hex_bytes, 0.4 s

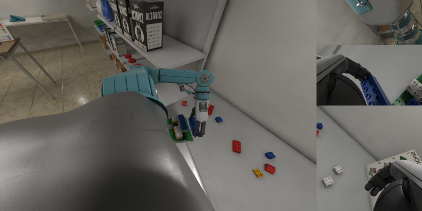R 450 346 -290, 0 100 0, 88 0 48, 51, tips 15 14 124, 21 80 125, 4 79 125. L 180 454 273, 0 100 0, -3 0 100, 90, tips 15 5 125, 23 -100 126, 6 -99 126. Base. Head 78 49. Camera 584, 0 75 66, 100 0 0

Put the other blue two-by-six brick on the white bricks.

80080080080080080077A80080080080080080080080080080080080080080080037F80080080080080080080080080061BA938B7800800
